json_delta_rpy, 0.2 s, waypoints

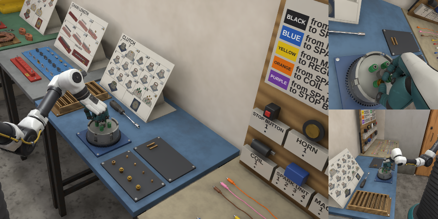R 536 -294 952, -1 8 -100, 18 -98 -8, 1, tips 17 35 106, 19 56 108, 6 45 64, -10 43 57, -22 41 52. Base. Camera -543 -845 1852, 80 20 -57, 28 -96 7

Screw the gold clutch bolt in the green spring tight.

{"arm": {"position": {"x": 0.7, "y": 1.4, "z": -0.7}, "rotation": {"roll": -0.6, "pitch": 0.5, "yaw": -16.0}, "grip": 0.00, "thumb": {"thumb_x": 1.5, "thumb_y": 8.0, "thumb_z": -4.0}, "index": {"index_x": 1.4, "index_y": -7.5, "index_z": -3.9}, "middle": {"middle_x": 0.0, "middle_y": 0.0, "middle_z": -1.7}, "ring": {"ring_x": 0.0, "ring_y": -0.1, "ring_z": -0.8}, "little": {"little_x": 0.2, "little_y": 0.4, "little_z": -0.4}}}
